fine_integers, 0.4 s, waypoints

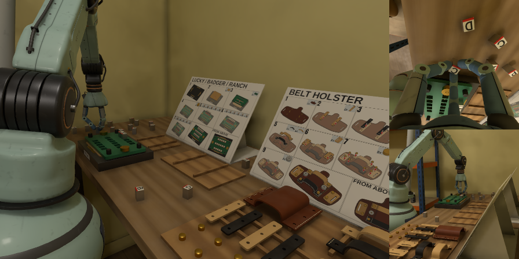R 214 503 59, 0 0 -100, 95 -30 0, 16, tips 0 -14 145, 15 8 146, -15 8 146. Base. Camera -66 -531 337, 59 76 -27, 80 -60 3
21407,50333,5874,-25367,-18525,-89,1590,0,-1387,14510,1514,770,14568,-1518,765,14566,0,0,0

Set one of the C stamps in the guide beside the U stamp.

23071,44147,11279,-18589,-25304,-5,106,0,-860,14256,451,322,14057,-392,233,14040,-3,-6,0
